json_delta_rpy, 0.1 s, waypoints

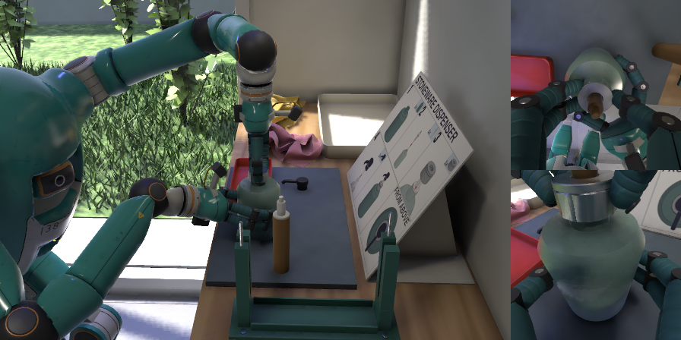R 559 62 68, 63 68 -38, 73 -69 0, 78, tips 0 -50 145, 12 45 146, -12 46 147. L 562 67 151, 1 -1 -100, 26 -96 1, 29, tips 0 24 146, 12 -21 146, -12 -22 146. Base. Camera 857 -875 651, -27 85 -45, 96 30 -2

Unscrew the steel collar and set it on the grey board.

{"right": {"position": {"x": 0.2, "y": -0.6, "z": -3.4}, "rotation": {"roll": -0.2, "pitch": 0.1, "yaw": 0.5}, "grip": 0.51, "thumb": {"thumb_x": 0.0, "thumb_y": 30.0, "thumb_z": -4.0}, "index": {"index_x": 0.0, "index_y": -24.0, "index_z": -3.0}, "middle": {"middle_x": 0.0, "middle_y": -24.0, "middle_z": -3.0}}, "left": {"position": {"x": -0.7, "y": -0.4, "z": 0.3}, "rotation": {"roll": -0.5, "pitch": 0.5, "yaw": 38.3}, "grip": 0.12, "thumb": {"thumb_x": 0.0, "thumb_y": -28.0, "thumb_z": -12.0}, "index": {"index_x": 0.0, "index_y": 19.0, "index_z": -7.0}, "middle": {"middle_x": 0.0, "middle_y": 21.0, "middle_z": -8.0}}, "base": {"forward": 0.0, "left": 0.1, "turn_left": 0.0}}
